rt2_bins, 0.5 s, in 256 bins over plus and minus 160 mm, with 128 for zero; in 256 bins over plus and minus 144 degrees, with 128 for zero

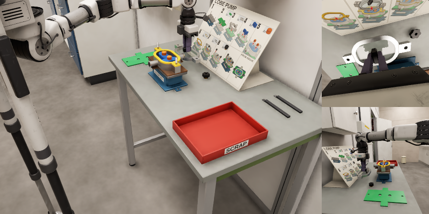R 864 -160 90, 0 0 -100, -34 -94 0, 16. Camera -76 -941 633, 56 58 -58, 70 -71 -3

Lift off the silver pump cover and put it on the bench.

0 128 128 87 128 128 128 255
